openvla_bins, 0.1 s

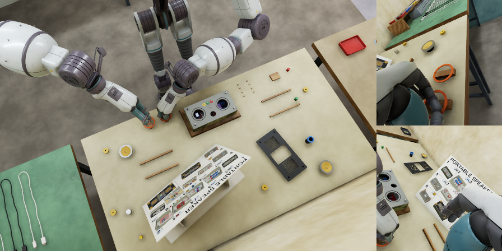R -213 -60 983, 1 30 95, 86 49 -17, 119, tips 21 -14 152, 30 130 154, 6 130 155. L -92 -65 1254, 1 31 95, 59 -77 25, 0, tips 24 -48 133, 27 -67 136, 9 -54 86. Base. Camera 1185, -1 -31 -95

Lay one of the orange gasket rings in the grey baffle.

128 128 128 128 128 128 255 128 128 128 128 128 128 128 128 128 134 119 124 128 128 127 0 128 128 128 128 128 128 128 128 127 128 128 128
